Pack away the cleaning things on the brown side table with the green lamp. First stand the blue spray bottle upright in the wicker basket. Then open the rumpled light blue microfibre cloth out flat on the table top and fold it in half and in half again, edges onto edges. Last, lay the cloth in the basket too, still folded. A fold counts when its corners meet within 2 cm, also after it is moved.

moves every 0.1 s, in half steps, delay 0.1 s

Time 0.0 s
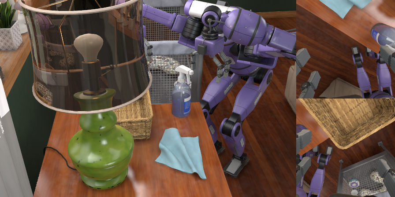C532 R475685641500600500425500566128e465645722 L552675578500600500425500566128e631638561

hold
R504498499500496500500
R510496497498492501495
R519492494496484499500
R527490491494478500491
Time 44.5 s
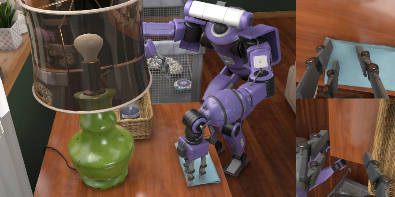C532 R501690603544589490412545512080e461664688 L532745508500600501451499587044e602674554

L500482500e503484501
L500464506e506474500
L503444522498504501500e522468497
L507436542497508499500e535462497
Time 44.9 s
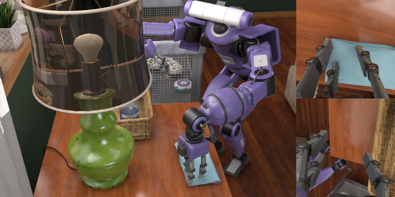C532 R501690603544589490412545512080e461664688 L532742508500600500451500587044e602672554

L512450570495514497500
L515474594495520497500
L519488605495522497500
L520490607493522498500
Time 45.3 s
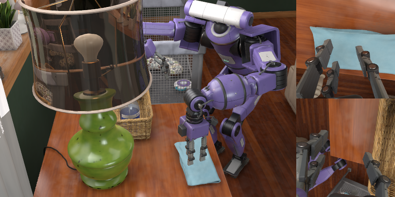C532 R501690603544589490412545512080e461664688 L534731523500600496460504592044e613665553

L520490607492524496500e532480502
L519490605494524496500e520476504
L516492596497520497500
L514492584497516497500
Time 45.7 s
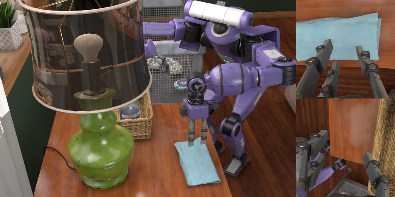C532 R501690603544589490412545512080e461664687 L538729546501599489477511597044e622660554

L511496561499512496500
L506498538499510498500
L502500518
L500500506
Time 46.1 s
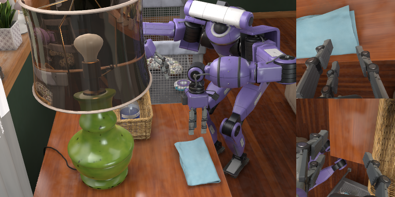C532 R501690603544589490412545512080e461664688 L541728560501599486487514598044e623659554

hold
hold
L497502484502496499500
L493504466504494501500
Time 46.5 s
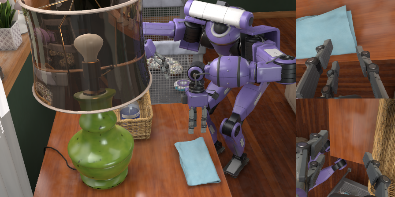C532 R501690603544589490412545512080e461664688 L541728561501599486487514598044e623659554

L489506445506490500500
L488506428507486502500
L483506415507484502500e485506499
L483506407509482501500e477506499
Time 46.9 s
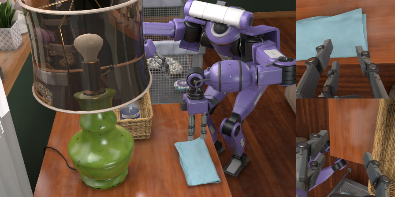C532 R501690603544589490412545512080e461664688 L539729550502600491480509597044e622661554

L482508403509480501500
L483508400509480503500
L483508400508482504500
L482508403507482502500
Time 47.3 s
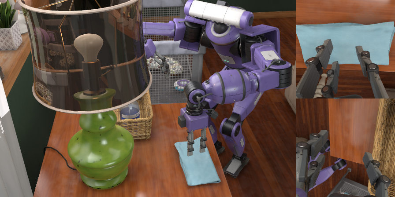C532 R501690603544589490411545512080e461664688 L535730529501600500466501594044e615664554

L482510411506482500500
L483514421505484503500
L490524442503488501500
L493536464500492500500
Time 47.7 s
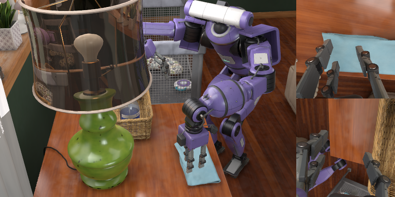C532 R501690603544589490411545512080e461664688 L531733509499600507454494588044e599670555

L495544483
L498546492498500501500e492518501
L499540498e500512500
L498530501
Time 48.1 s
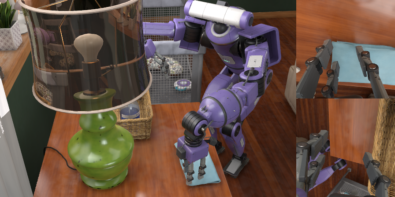C532 R501690603544589490412545512080e461664688 L530742504499600508451493587044e592675557

L500516500
L500502500
L500484500
L501468502
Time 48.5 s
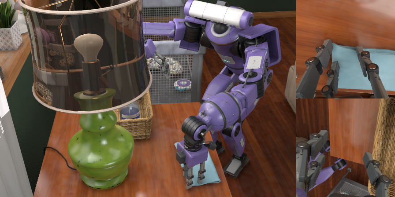C532 R501690603544589490412545512080e461664688 L530746504499600507451493587044e592676557

L504448511500502500500
L504438526497504499500
L508452552494510500500
L514474577493516498500e576462488
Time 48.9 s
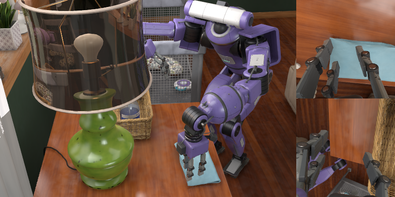C532 R501690603544589490412545513080e461664688 L531735507499600506452494588044e597671555

L519486591493518498500
L519490599493518498500
L519492599491520499500
L519492599493520498500
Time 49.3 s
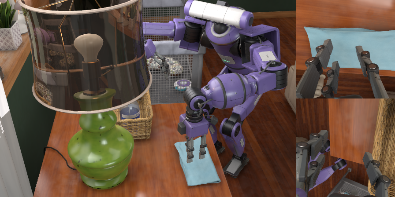C532 R501690603544589490412545512080e461664688 L534731526501600498464502593044e614664554

L519492599493518498500
L518492597492518496500e524482503
L516492589492518496500e514478504
L514494575495516497500
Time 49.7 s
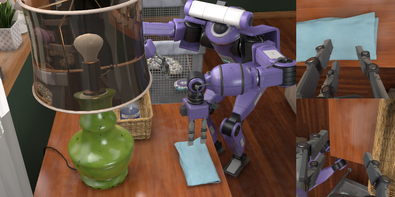C532 R501690603544589490412545512080e461664687 L538729547501600490478510597044e622661554

L509496556497510499500
L506500538499506498500
L502500520499504498500
hold
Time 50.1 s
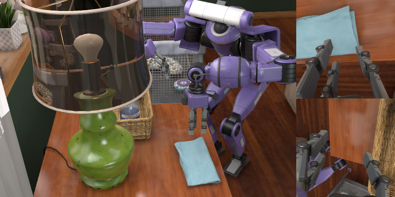C532 R501690603544589490412545512080e461664688 L541728560501599486486514598044e623658554

R500500500
L500500500
hold
L496510499
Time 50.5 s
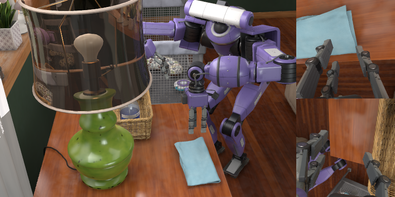C532 R501690603544589490412545512080e461664688 L541728561501599486487514598044e623658554

L489524499
L482542497
L480554496
L482558497
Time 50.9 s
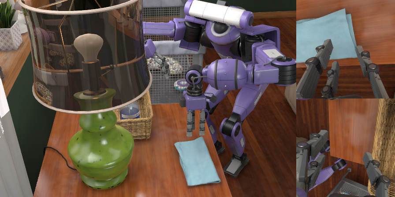C532 R501690603544589490412545513080e461664688 L539733561501599486487514598044e620661554

L489556499e482522497
L494544500e491510499
L497530499e497508499
L500514500
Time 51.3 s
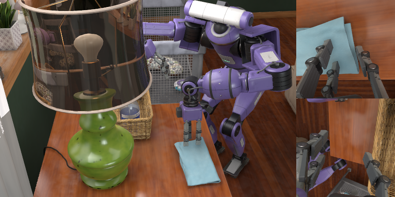C532 R501690603544589490412545513080e461664688 L536745561502599486487514598044e616666553

L501506502
hold
hold
hold
L500504500
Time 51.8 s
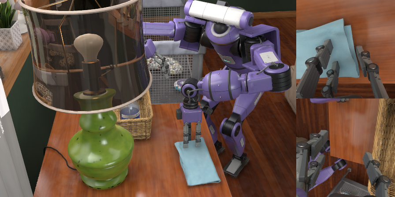C532 R501690603544589490412545512080e461664688 L536747561501599486487514598044e615666553

L500506500500500500490
L501508497500500500490
L501508496500500500490
hold
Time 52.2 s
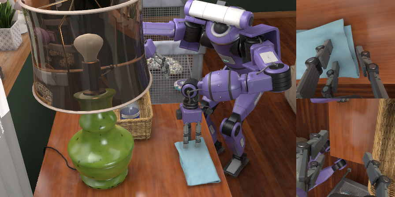C532 R501690603544589490412545512080e461664688 L536747561501599486487514598045e615667553

L500508494500500500500
L503508495500500500490
L503506495500500500490
L500506500500500500490
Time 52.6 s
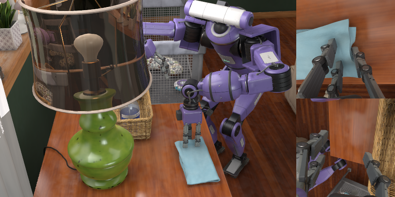C532 R501690603544589490412545512080e461664688 L536747560501599486487514598025e616667553

L501506502500500500490
L501506504502500499491
L501508504502500499492
L499508504502500499495
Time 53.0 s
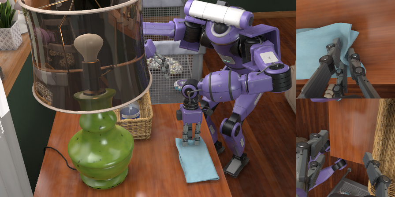C532 R501690603544589490412545512080e461664688 L536747560501599486487514598007e616667553

hold
hold
L499502515504500501500
L497498530506500500500
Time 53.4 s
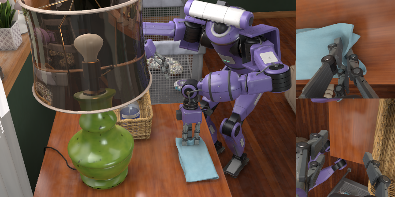C532 R501690603544589490412545512080e461664688 L536747561501599486487514598003e615667553

L496494541509502501500
L494486548511502501500
L494478548513500500500
L493472544513500502500
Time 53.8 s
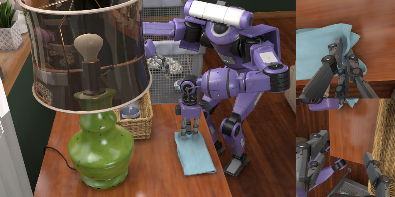C532 R501690603544589490412545512080e461664688 L535745570501600493488507599002e614667553

L496476533511500501500
L498482521508500499500
L499492511504500501500
L499498503
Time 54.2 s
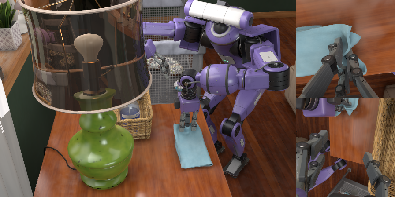C532 R501690603544589490412545512080e461664688 L534740576500600500488500599002e614665553

hold
hold
hold
L501490485506500500500
L503480470513500502500
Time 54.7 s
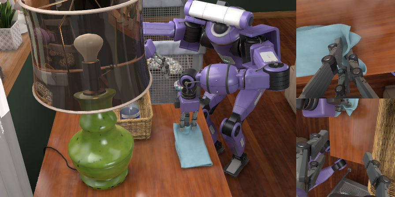C532 R501690603544589490412545512080e461664688 L534740576500600501488499599002e614665553

L504468455520500502500
L506460441524500503500
L505460431528500502500e519496500
L506466427530500503500e506498500
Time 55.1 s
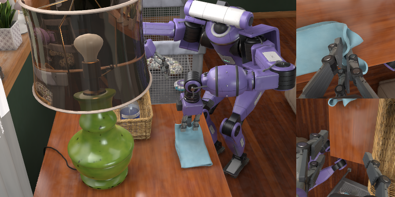C532 R501690603544589490412545512080e461664688 L535732565498599517488483598002e619665553

L505482431528500503500
L506500435528500502500
L504516442526500502500
L503528444524500503500
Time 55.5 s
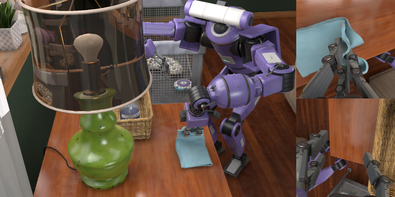C532 R501690603544589490411545512080e461664688 L536729550496592539488461591002e619667553

L504534448522500503500
L504536448521500502500
L504536448521500502500
L504536453521500502500
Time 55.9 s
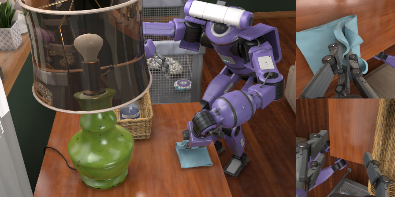C532 R501690603544589490411545512080e461664688 L537736538495583555490445583002e610676553

L501530464515500501500
L501520477510500499500
L500508487
hold
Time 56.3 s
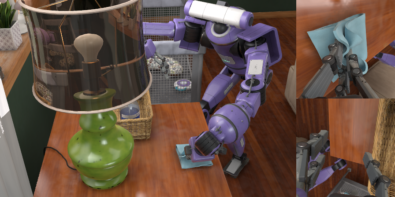C532 R501690603544589490411545512080e461664688 L538742531494576565490435575002e595684556

hold
L500500500
L500500500500500500528
hold
hold
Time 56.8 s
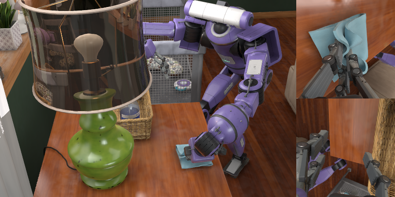C532 R501690603544589490412545512080e461664688 L538742531494576564490436576002e593685557

hold
hold
hold
hold
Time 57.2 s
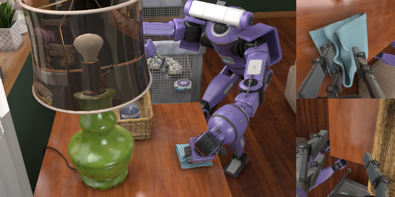C532 R501690603544589490412545512080e461664688 L538742531494576564490435576030e593685557

hold
R505504490501506502500 L501488489
R512508479503512503500 L503472478
R521514468506518504500 L507454470494500500500
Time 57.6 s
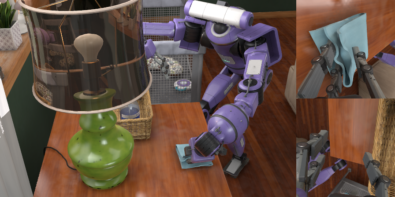C532 R502690602543590489412544514080e461664687 L538741530494576564490435576030e592684557

R525518460506522506500 L515444468489500499500
R526514462506520506500 L522446478487500500500
R519512469506518504500 L525460492483500499500
R518512471505516503500 L527466500483500499500e592454479
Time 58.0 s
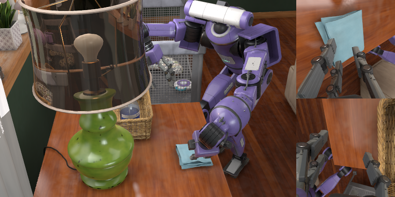C532 R507694595538592488413540529080e463664680 L541730524494580559490441580030e593678557

R518512471503516503500e509492476 L528464502484500501506
R523518461506522506500e516488463 L548462506479498500500
R530520450509528508500e522488451 L573458512474498498512
R537522444509530508500 L589462516474500498500
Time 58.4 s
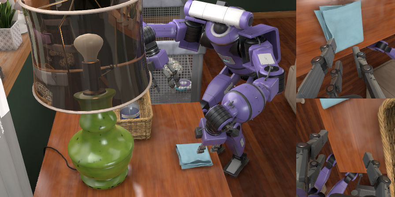C532 R511697587533593487417535543080e466662672 L548722524495589546489454588032e614668553

R536524442509532508500 L592468519474500498506
R536526442509532508500 L597474519476500497500
R536524442509532508500 L598474519476500497506
R536522442509532510500 L597472519476500497500
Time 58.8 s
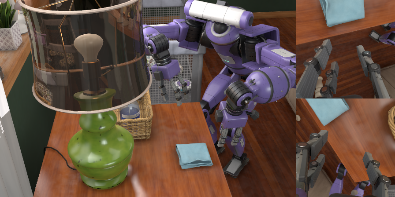C532 R519702575524596488428526565080e473661659 L569715529496596526488473596048e643660557

R536524442509532510500 L594472518478502497504
R536524442507532508500e554488439 L585476517480502496500
R536526442507532508500 L572478515482500495500
R536522442509532508500 L554484510486500496500
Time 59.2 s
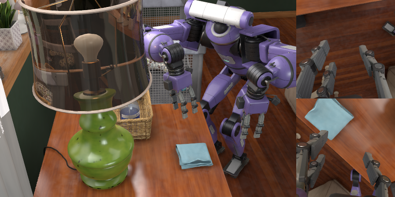C532 R527708562515598490445516582080e484659644 L589709533498600508488492599059e665657567

R536524442509532508500 L537490505493500498500
R535524440509532510500 L520496502497500499500
R534526443509532510500
R532522448507528508500
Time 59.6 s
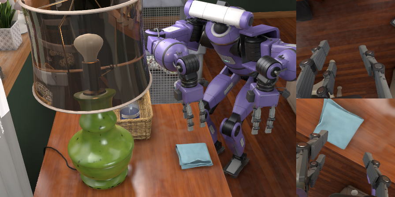C532 R535713549507600496467506594080e501659630 L598707535499600500488500599058e673656572

R528518455504524507500
R521512468504518505500
R514510479503512503500
R506506487501506502500
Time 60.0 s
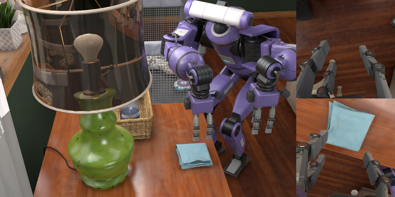C532 R542717539501600501485500599080e520662620 L598707534500600500488500599058e673656572

hold
hold
R494512502
R492530501
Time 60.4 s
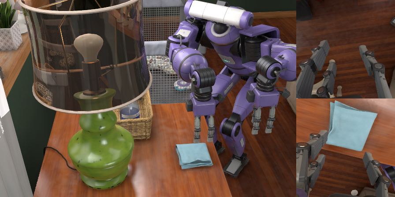C532 R543718538500600501488499599080e523662619 L598707535500600500488500599058e673656572

R485550500e484518503 L500500500
R484562503
R484566503
R486566502
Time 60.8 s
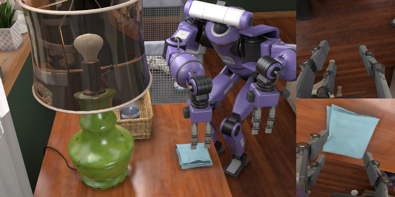C532 R540728538500600501488499599080e520667620 L598707535500600500488499599058e673656572

R490562501
R496556499
R498542501
R500528500
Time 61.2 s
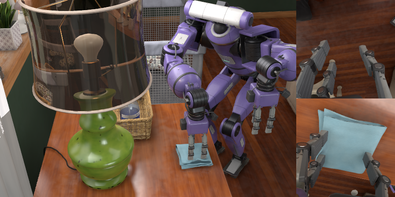C532 R537743538500600501488499599080e518676620 L598707535500600500488500599058e673656572

R500514500
hold
hold
R500504500
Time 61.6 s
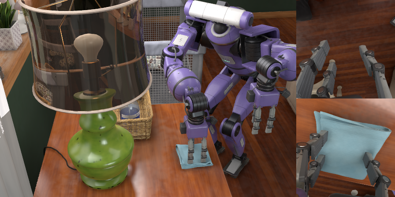C532 R537745538500600501488499599080e518677620 L598707535500600500488500599058e673656572

hold
R500504500500500500490
R498504501500500500490
R496504501500500500490
R496504499502500499490
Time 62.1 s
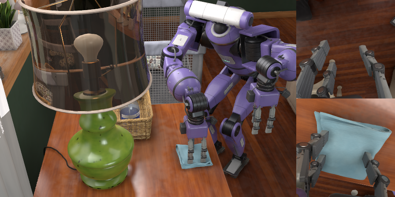C532 R537745538500600500487500599072e518677620 L598707535500600500488500599058e673656572

R496504499502500499490
R496506501500502500490
R494506502500502500490
R496506501502500499490
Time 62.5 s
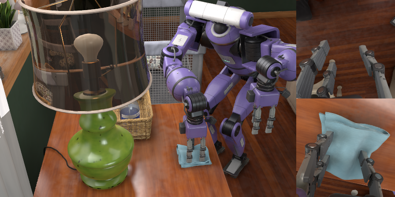C532 R537745538501600500488500599061e517677620 L598707535500600500488500599058e673656572

R496506499503500501490
R494506500501500502490
hold
R494508500502500499490
